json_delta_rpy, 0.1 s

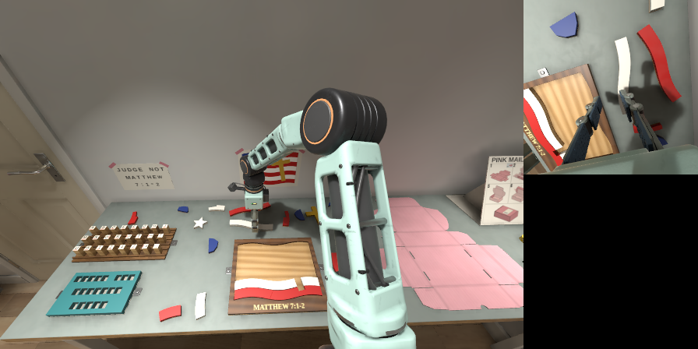R 507 161 874, -1 0 -100, 100 1 -1, 42. Base. Camera 7 135 1491, 80 0 -60, 0 -100 0

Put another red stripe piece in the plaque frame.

{"arm": {"position": {"x": 27.7, "y": 4.9, "z": -0.3}, "rotation": {"roll": 0.0, "pitch": 0.1, "yaw": 1.4}}}
